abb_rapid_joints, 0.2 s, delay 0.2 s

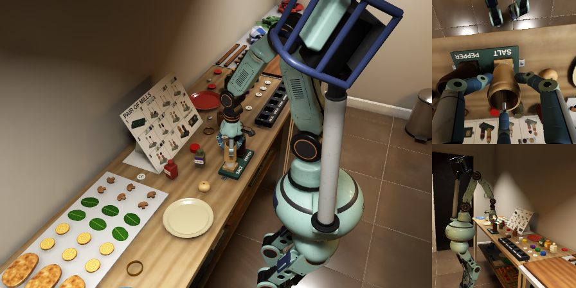R joints 22 7 138 6 28 -68, 283 -113 119, 1 0 -100, 75 66 1, 45, tips 0 -30 146, 26 15 147, -28 16 146. Torso joints 294. Base. Camera 86 1043 1088, 17 -76 -63, -98 -21 -1
MoveAbsJ [21.5,7.3,138.4,6.1,27.8,-68.1], vmax, fine, tool0;
g_MoveTo 45.5;
Set_thumb [0.0,-29.8,146.2];
Set_index [25.9,14.9,146.6];
Set_middle [-28.2,16.1,146.3];
Set_torso [294.3];
Set_base [0.0,0.0,0.0];

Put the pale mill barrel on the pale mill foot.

MoveAbsJ [21.4,7.8,138.5,5.9,27.1,-50.9], vmax, fine, tool0;
g_MoveTo 30.8;
Set_thumb [0.0,-15.2,140.9];
Set_index [6.1,2.8,137.9];
Set_middle [-9.3,5.0,138.9];
